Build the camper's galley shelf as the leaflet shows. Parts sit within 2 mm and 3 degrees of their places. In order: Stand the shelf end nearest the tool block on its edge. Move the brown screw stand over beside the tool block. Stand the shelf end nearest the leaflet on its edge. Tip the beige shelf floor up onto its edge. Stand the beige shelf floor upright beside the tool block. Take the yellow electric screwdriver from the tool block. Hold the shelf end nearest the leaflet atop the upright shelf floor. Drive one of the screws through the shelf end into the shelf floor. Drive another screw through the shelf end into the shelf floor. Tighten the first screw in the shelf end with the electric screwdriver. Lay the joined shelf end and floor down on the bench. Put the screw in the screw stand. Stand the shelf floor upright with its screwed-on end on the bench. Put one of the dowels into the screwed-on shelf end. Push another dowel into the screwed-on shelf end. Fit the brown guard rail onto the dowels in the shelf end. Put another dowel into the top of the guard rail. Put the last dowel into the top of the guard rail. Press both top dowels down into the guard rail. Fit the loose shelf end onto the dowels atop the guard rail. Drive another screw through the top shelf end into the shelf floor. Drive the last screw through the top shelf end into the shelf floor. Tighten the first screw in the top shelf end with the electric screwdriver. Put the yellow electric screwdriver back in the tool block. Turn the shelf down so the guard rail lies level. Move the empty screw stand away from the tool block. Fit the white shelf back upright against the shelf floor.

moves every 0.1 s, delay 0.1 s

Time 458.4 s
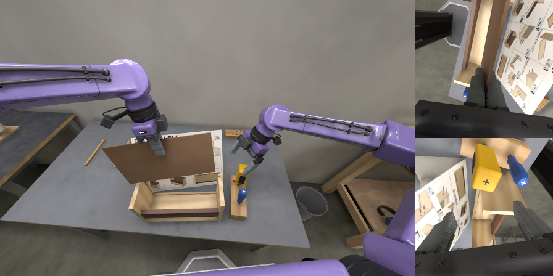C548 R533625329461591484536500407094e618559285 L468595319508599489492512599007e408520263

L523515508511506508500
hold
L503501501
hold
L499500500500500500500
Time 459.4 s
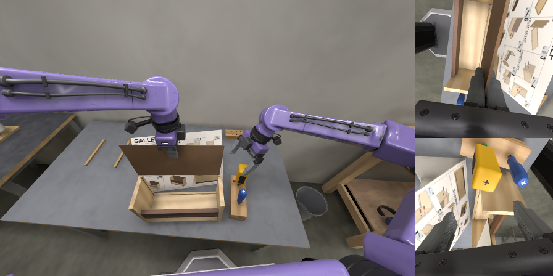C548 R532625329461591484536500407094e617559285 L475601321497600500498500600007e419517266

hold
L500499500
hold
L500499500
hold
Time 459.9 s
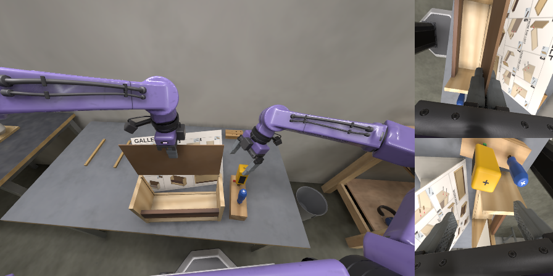C548 R533625329461591484536500407094e618559285 L475600321497600500498500600007e419517266

hold
L500503499500499500500
L501506499
L501508499
L501507500
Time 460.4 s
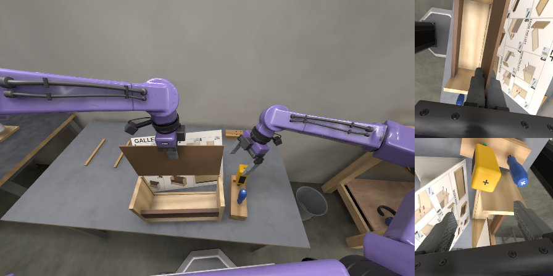C548 R533625329461591484536500407094e618559285 L475602321497600500497500600007e420517266

hold
hold
L500500499
hold
hold
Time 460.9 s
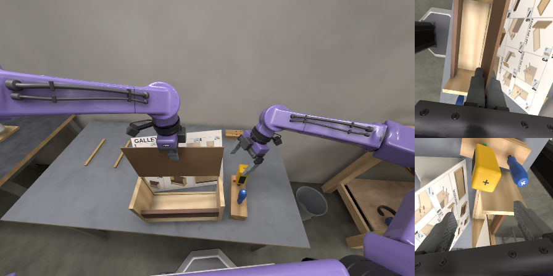C548 R533625329461591484536500407094e618559285 L475603321497600500497500600007e420517267

hold
hold
hold
L501500500
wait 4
L500501500
L500503500e498502504
L500504500
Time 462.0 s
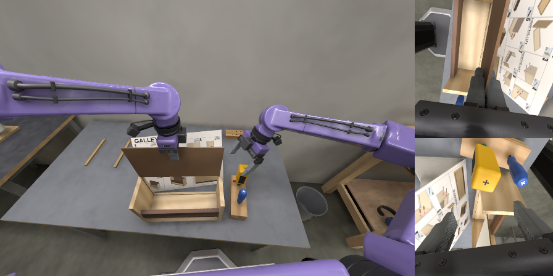C548 R533625329461591484536500407094e618559285 L475604321497600500497500600007e420517267

L500504499
hold
L500502499499500501500
hold
L500501500
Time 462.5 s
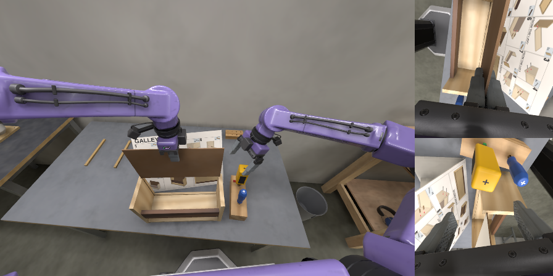C548 R533625329461591485536500407094e618559285 L476605321499600500497500600007e419518268

hold
hold
L500500500
L500498500500500502500
L500496500
L499495500
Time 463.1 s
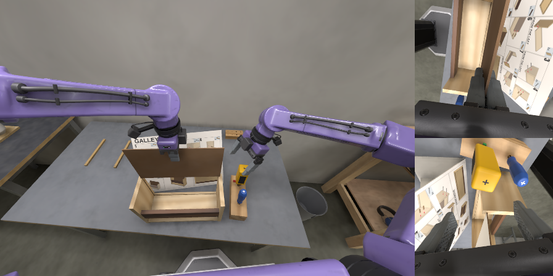C548 R533625329461591484536500407094e618559285 L476605321498600500497500600007e419518268

L499496500
L500497500
hold
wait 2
L500501500
L500503500
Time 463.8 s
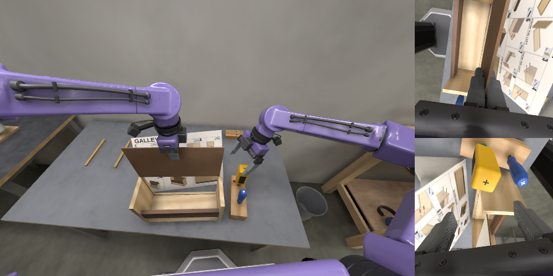C548 R533625329461591484536500407094e618559285 L476604321497600500497500600007e420518268

L499505500
L500505500
hold
hold
L500502500
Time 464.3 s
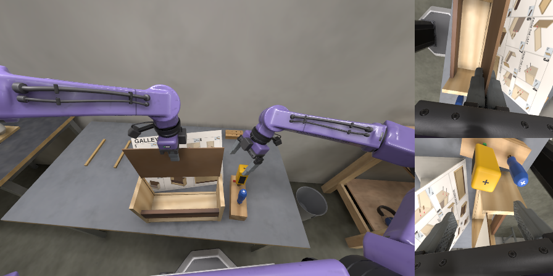C548 R533625329461591485536500407094e618559285 L476605321498600500497500600007e420518269

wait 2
L500500499
L500498499
L500496499
L500495499
L500495499500501501500
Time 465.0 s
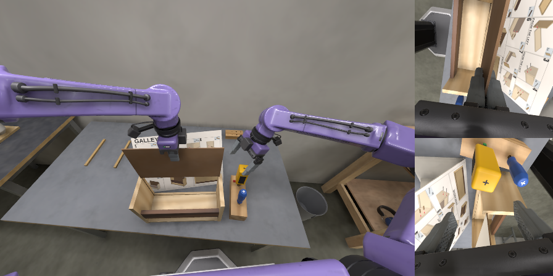C548 R533625329461591484536500407094e618559285 L475605321497600500497500600007e420518268

hold
hold
hold
L500502500
L500503500
L500505500
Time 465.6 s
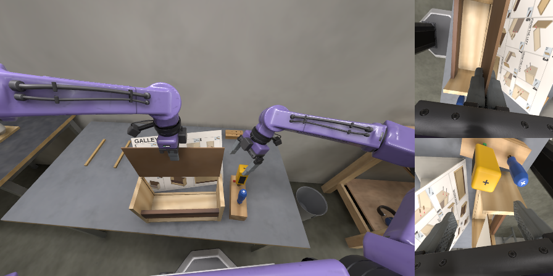C548 R533625329461591484536500407094e618559285 L476604321497600500498500600007e420518268

L500505500
hold
hold
hold
hold
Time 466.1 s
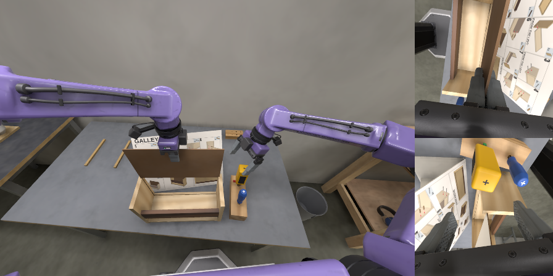C548 R533625329461591484536500407094e618559285 L476606321497600500498500600007e420518269

L501499500
L503500500
hold
hold
L501499500500500499500
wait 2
L501501499500500498500
L500502499
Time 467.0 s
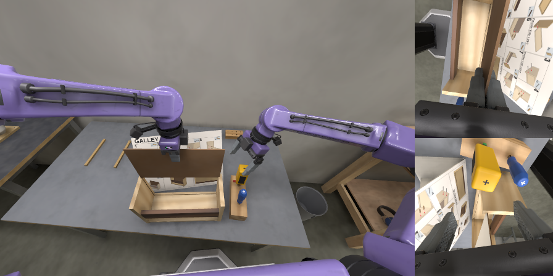C548 R533625329461591484536500407094e618559285 L476606321496600500498500600007e421518269

L499503499500500497500
L499503499500500497500
hold
hold
hold
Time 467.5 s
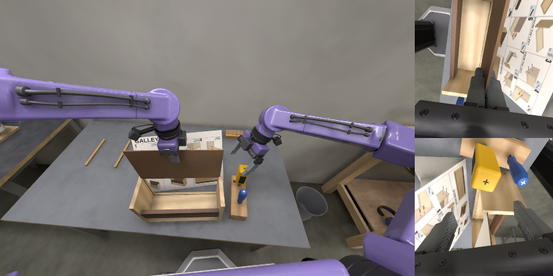C548 R533625329461591484536500407094e618559285 L475607321499600500498500600007e420518269

L501503500
L500507500
L499513500
L499518500
L499525500
L500531500
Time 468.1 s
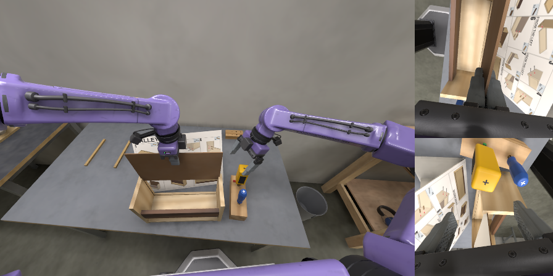C548 R533625329461591484536500407094e618559285 L475612321499600500498500600007e419519270

L500535500e503512516
L500536499
L500536499
L500536499
L500536499
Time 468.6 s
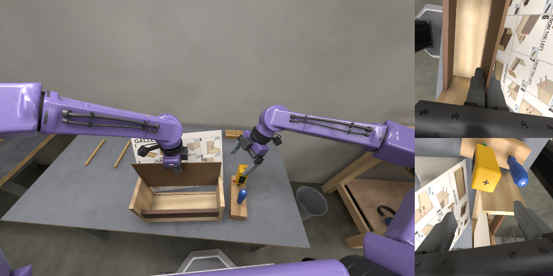C548 R533625329461591484536500407094e618559285 L475627321499600500498500600007e421524277

L500536499
L500535500
L500535500
L500534500
L500531499
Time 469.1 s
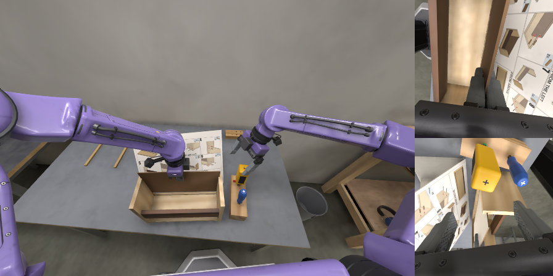C548 R533625329461591485536500407094e618559285 L475643321499600500498500600007e426529284

L500524499
L500516500
L500511500e500508506
L500508500e499507505
L500506499
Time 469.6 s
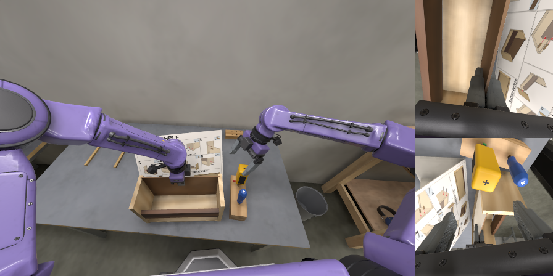C548 R533625329461591485536500407094e618559285 L475652321499600500498500600007e429534288

hold
hold
hold
hold
L500502500499500500510
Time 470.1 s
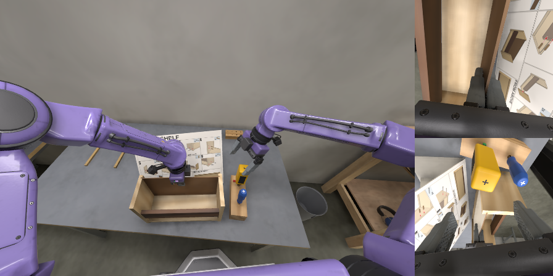C548 R533625329461591485536500407094e618559285 L475653321499600500498500600007e429535289

hold
hold
hold
hold
hold
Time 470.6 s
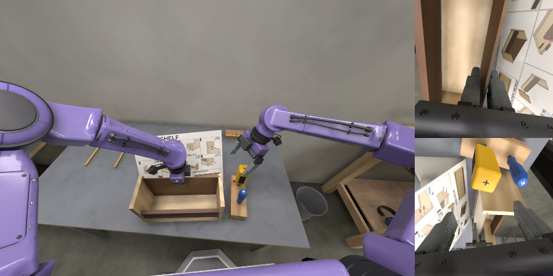C548 R533625329461591484536500407094e618559285 L475653321499600499498501600017e429536289

hold
R505490500 L500491500
R510481500 L500481500500500500525
R514473500 L500467500
R514471499 L501459499501500500540
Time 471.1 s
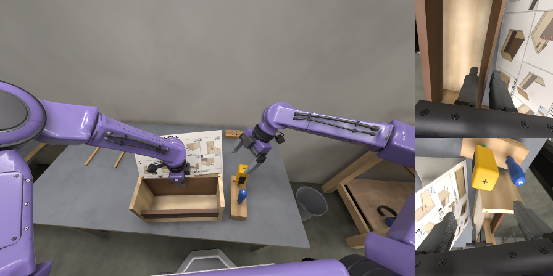C548 R535622329461591484536500407094e619558283 L475649321499600499498501600038e428534288

R514471500 L500453499500500500526
R513473500 L500452499500500500532
R510481501 L500452500
R505490500 L500455501e487486480
L500468500
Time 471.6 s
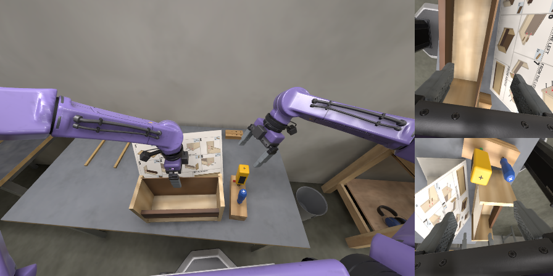C548 R540611329461591485536500407094e622556279 L475629321500600500498500600094e423525279

hold
hold
hold
hold
hold
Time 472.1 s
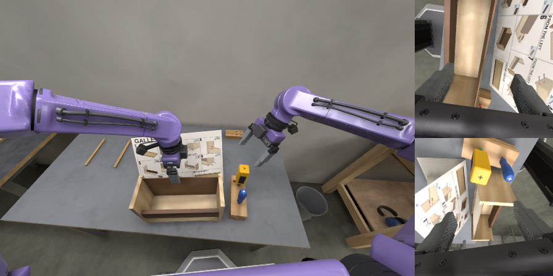C548 R540610329461591484536500407094e622556279 L475623321500600500498500600094e421523275

hold
hold
hold
hold
hold
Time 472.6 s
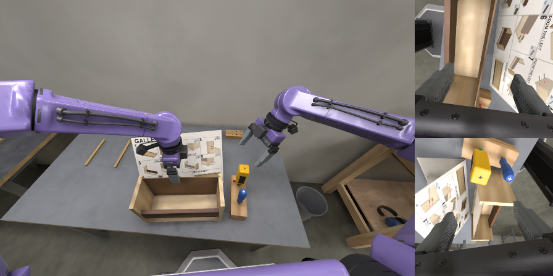C548 R540610329461591484536500407094e622556279 L475623321499600500498500600094e421523276

hold
hold
hold
hold
hold
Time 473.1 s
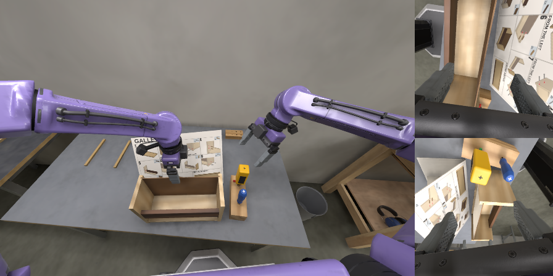C548 R540610329461591484536500407094e622556279 L475623321499600500498500600094e421523276

done
